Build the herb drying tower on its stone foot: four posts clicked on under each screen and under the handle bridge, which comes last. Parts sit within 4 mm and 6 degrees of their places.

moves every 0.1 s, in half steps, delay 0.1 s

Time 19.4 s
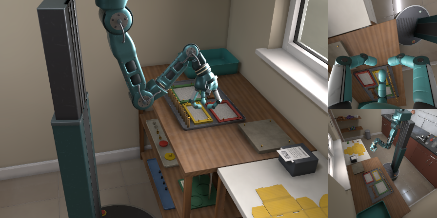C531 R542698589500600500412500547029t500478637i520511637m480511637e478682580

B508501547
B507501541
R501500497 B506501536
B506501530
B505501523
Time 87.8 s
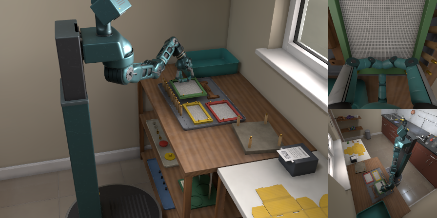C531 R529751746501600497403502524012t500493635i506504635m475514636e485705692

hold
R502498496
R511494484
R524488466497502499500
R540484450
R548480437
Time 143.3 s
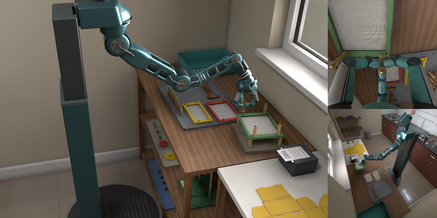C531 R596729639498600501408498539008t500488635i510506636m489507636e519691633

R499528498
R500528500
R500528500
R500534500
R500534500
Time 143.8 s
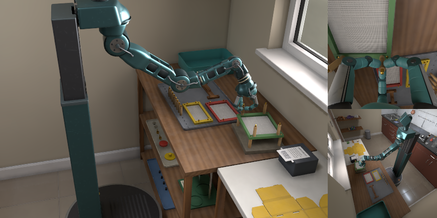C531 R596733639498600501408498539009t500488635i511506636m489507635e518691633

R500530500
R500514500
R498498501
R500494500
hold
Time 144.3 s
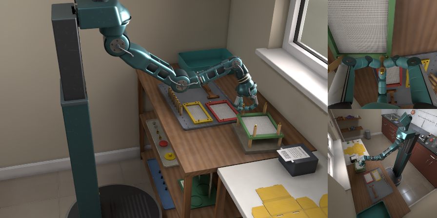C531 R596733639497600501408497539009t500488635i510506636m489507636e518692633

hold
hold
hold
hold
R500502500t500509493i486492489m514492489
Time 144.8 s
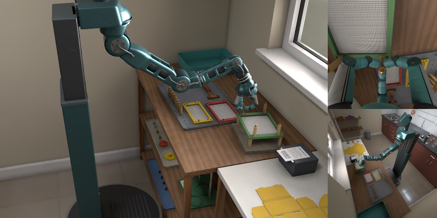C531 R596733639497600501408497539009t500488635i510506636m489507636e519691633

R498502501t500500501i499500500m501500500
R498502501t500499500i501500500m499500500
R500496500t500498500i501501500m499501500
R500478500t500498499i502501499m498501499
R499458503t500497499i502501499m498501499
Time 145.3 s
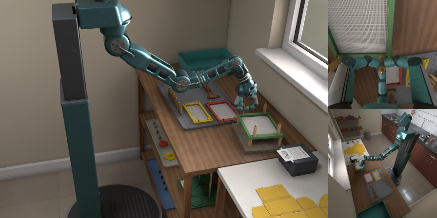C531 R596733639497600501408497539012t500486636i512507637m487507636e518691633

R496452512t500492500i509505500m492504500
R492462521t500487501i513507501m488507501
R488470533t500486502i513507501m488507501
R482482544500498500500
R480502555499496498500
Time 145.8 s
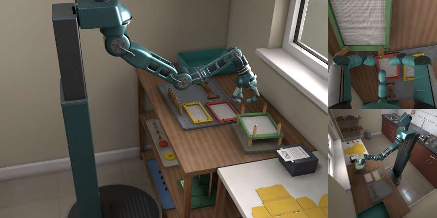C531 R594723643497600501408497539037t500473636i523513637m477513636e520689635

R475524562497494499500t500499500
R471538574497494499500t500500499
R469546583497492499500
R468548585497492499500
R466548586499492498500
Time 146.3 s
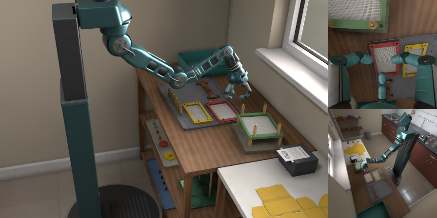C531 R588729661498600499406499534046t500469637i527516637m473516637e514693644

R465548585499492498500
R465548585499490498500
R468548585499492498500
R469548583499494498500
R473544571499494498500
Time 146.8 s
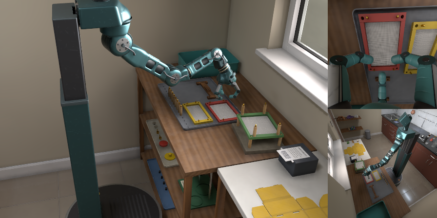C531 R579742683500600497404500527046t500469636i527516637m473516637e507694655

R478540556
R485536537
R492532521
R496520509
hold
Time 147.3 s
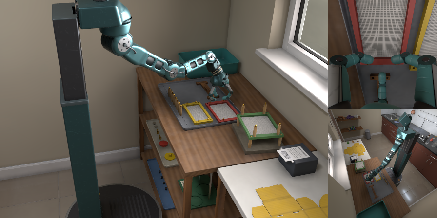C531 R574752697500600496403501524046t500469636i527516637m473516637e505691662

hold
R500500500500498500500
hold
hold
R502512499501500497500
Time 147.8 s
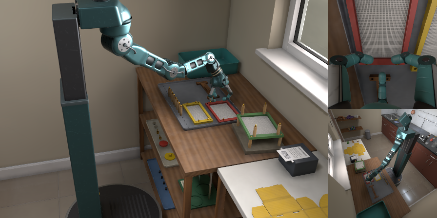C531 R574753697500600496403501523046t500469636i527516637m473516637e505691662

R501524497
R501532497
R502530499
R500518500
hold
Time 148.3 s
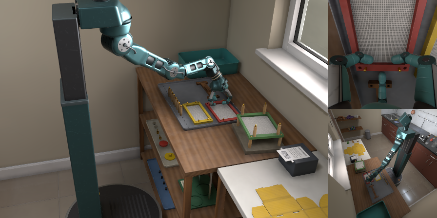C531 R574760697501600496403502523046t500469636i527516637m473516637e505691662

hold
R500500500
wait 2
R500502500t500501500i497498499m503498500
R500504500t500504500i495497499m505497500
R500504500
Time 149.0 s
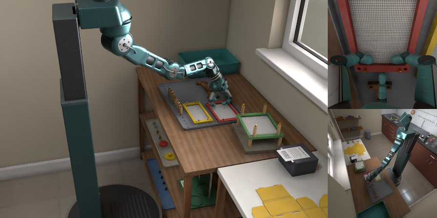C531 R574760697502600497403502523045t500469636i527515637m473515637e505691662

Rt500505500i496498500m505497500
Rt500504500i496498500m505497500
Rt500504500i496498500
Rt500503500i496498500m505497500
Rt500503500i501500500m500500499
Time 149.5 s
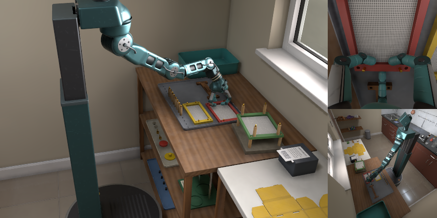C531 R574761697502600497403502523031t500475636i520512636m480511637e506690662

Rt500504500m500500499
Rt500504500
Rt500505500
Rt500504500
Rt500504499
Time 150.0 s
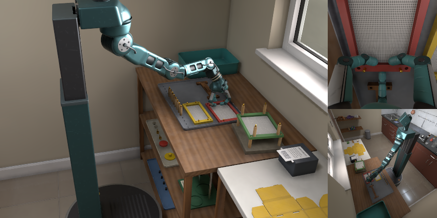C531 R574761697502600497403502523029t500480637i521512636m479512637e506690662

Rt500502498i495497498m506497497
Rt500508494i487493492m514492491
Rt500513490i481489486m521488484
Rt500515489i483490487m522487483
Rt500513490i485492489m523487482
Ri486492488
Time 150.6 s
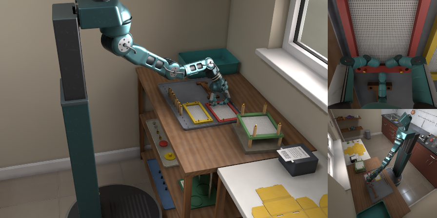C531 R574761697502600497403502523021t500485635i514508633m478512637e506690662

Ri488493490m524486482
Rt500508493
Rt500507494i490494492
hold
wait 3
R500494500
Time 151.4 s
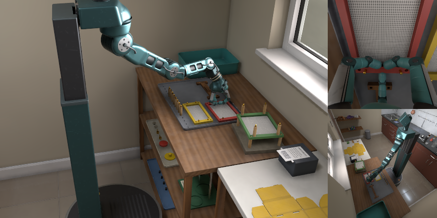C531 R574761697502600497403502523017t500488632i510506631m477513637e506690662

R500488500
R500478500
R500468500
R500458500
R500456500
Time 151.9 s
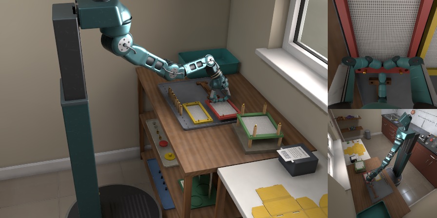C531 R574755697502600497403502524017t500488633i510506631m477513637e505692662

R500472500
hold
R500498500
hold
hold
R505480492
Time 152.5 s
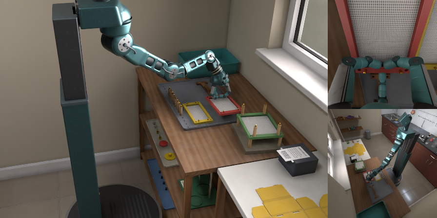C531 R574751697502600497403502523017t500488633i510506631m477513637e505692661

R509460485
R514438477500502500500
R517426471
R521414469498502501500
R520412467498502501500
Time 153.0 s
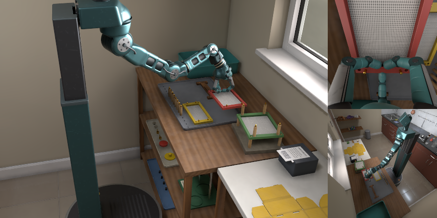C531 R577737692502600497403502524017t500488633i510506631m477513637e506692659

R521422469
R520440467500502500500
R524464459500504500500
R531482448500506500500
R544492433501506502500
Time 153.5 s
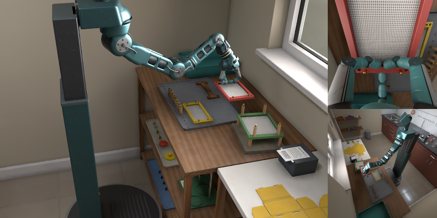C531 R583721682501600497404502527017t500488632i510506631m477513637e512687657

R551496422501506502500
R553496414500508500500
R553494414502508499500
R553494414502508499500
R554496415500508500500
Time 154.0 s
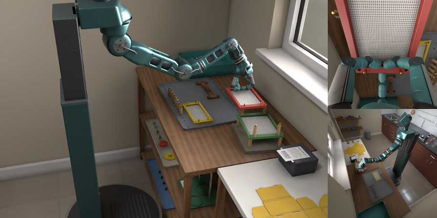C531 R596720661500600499406501533017t500488632i510506631m477513637e520684646

R551498419500506500500
R548500421500506500500
R539504434
R529506452
R518512472499502498500
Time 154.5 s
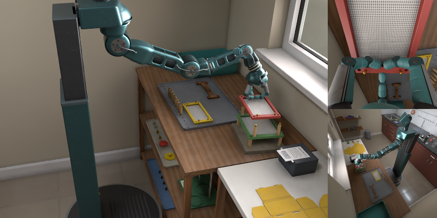C531 R608720641500600499407500538017t500488632i510506631m477513637e528675636

R509516485
R504510495
R502504499
hold
hold
R498504501502500499500
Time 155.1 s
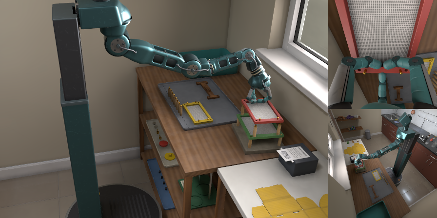C531 R610723638500600499408500539017t500488632i510506631m477513637e529673633

R498510501503498501500
R499514498
R502514499
R500514500
R500512500
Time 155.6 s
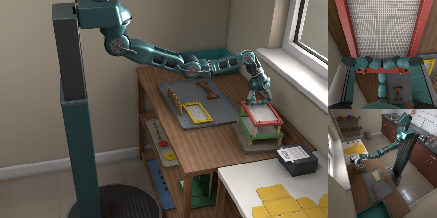C531 R610726638500600501407499538017t500488632i510506631m477513637e529674633

hold
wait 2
R500500500t500505496i492496494m523487484
Rt500496501i501501499m514492491
R500500500t500486503i511507504m502499497
Rt500482505i515509505m497502499
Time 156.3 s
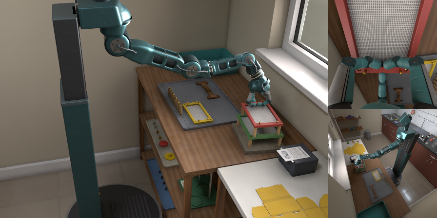C531 R610728638500600501407500538017t500488632i510506631m477513637e529674633

Rt500483505i515509506
Rt500492501i509505503m496503500
Rt500498500i503502501m498501500
hold
Rt500501500
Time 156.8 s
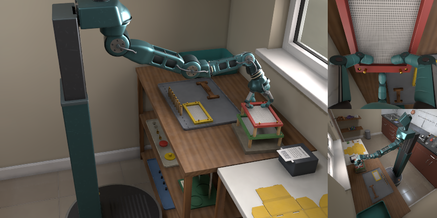C531 R610727638500600500407500538044t500470637i527515637m474515636e529674633

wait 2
Rm501500500
R498488501
R497466502
R489454509
R477460519500498500500
R454476535
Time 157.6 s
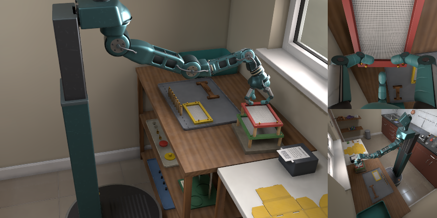C531 R609722638500600501407500538043t500470637i526515637m474515636e529675633

R432490553500496500500
R418502565500494500500
R414512569499492503500
R414520569499492503500
R415522568499492503500
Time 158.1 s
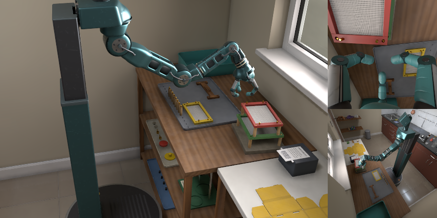C531 R592719652501600501406500534043t500470637i526515637m474515636e518690640

R414522567501492502500
R416522566500492500500
R415522568498490501500
R415522568499490503500
R415522568501490502500
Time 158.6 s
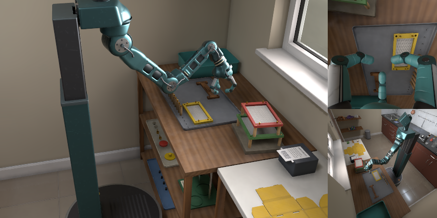C531 R570725670501600500403501526043t500470637i526515637m474515636e503702648

R414522567500490500500
R414522567498490501500
R417520567499490503500
R415520568501490502500
R415522568500490500500
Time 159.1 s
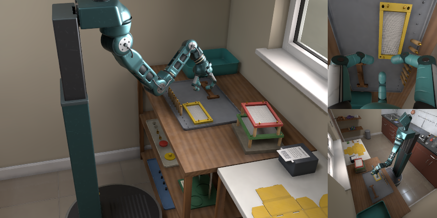C531 R547731689500600499401500517043t500470637i526515637m474515636e489708654

R415522568500492500500
R416522566501492502500
R414522567501492502500
R414522567501492502500
R421522563500494500500
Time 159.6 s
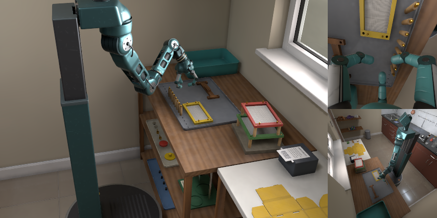C531 R525737707500600500400500509043t500470637i526515637m474515636e477711659

R433524555500496500500
R449526543
R467528527501498502500
R482522513
hold
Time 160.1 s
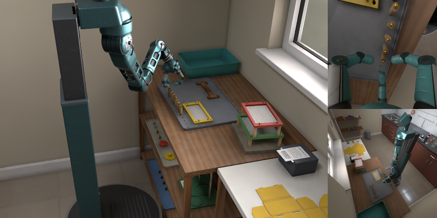C531 R509743720500600499400500506043t500470637i526515637m474515636e469710664

R500502500
hold
R500500500
R500510500t500505500i495497500m504498501
R500530500
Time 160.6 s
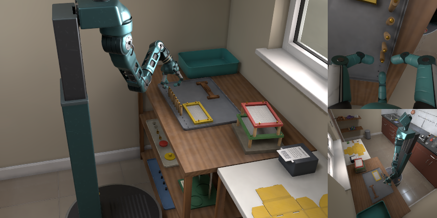C531 R508745720500600500400500506043t500470637i526515637m474515636e469710664

R500542500t500505500m504498500
R499540498t500503500i495497500m505497500
R499526498t500503500i495497500m505497500
R500512500t500503500m505497500
Rt500503500i495497500m505497500
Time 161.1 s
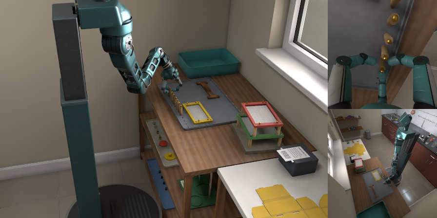C531 R508753720500600500400500506028t500477637i519511637m481511637e468712662

Rt500504500i495497500m505497500
Rt500504500i495497500m505497500
Rt500504500i495497500m505497500
Rt500504500i495497500m505497500
Rt500505500i495497500m505497500
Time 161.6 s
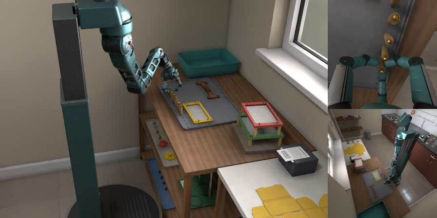C531 R508753720500600500400500506013t500483637i512507637m488507637e468712662

Rt500502499i499500499m501499499
Rt500501498i497498497m503498497
R500494500t500503496i494497494m506497494
R500482500t500505496i492496494m508496494
R504458495
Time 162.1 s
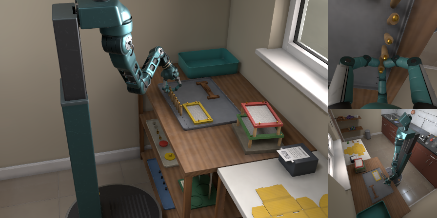C531 R508753720500600500400500506010t500484636i510506636m490506636e468712662

R510432489t500504498
R519422481
R527426472499502498500
R540442459
R556462442499502498500
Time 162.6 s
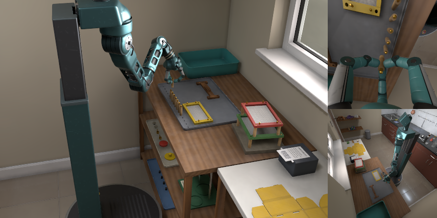C531 R513735716501600500400501506009t500485636i510506636m490506636e471710664

R567476429499502498500
R574480422498504497500
R576478421500504496500
R574478422500506496500
R574478422500506496500
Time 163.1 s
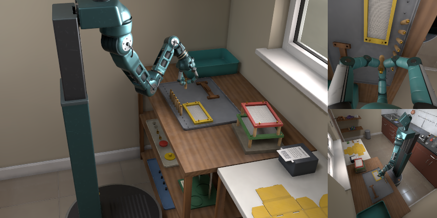C531 R531729696503600500400503509009t500485636i510506636m490506636e479711657

R574480422498504497500
R576480421498504497500
R576478421499506494500
R574478422499506494500
R574478422499506494500
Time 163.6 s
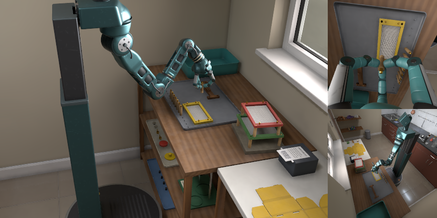C531 R551723675507600499401507514009t500485636i510506636m490506636e489710649

R574478422499506494500
R574478422500506496500
R576478421500506496500
R576480421499506494500
R574480422499506494500
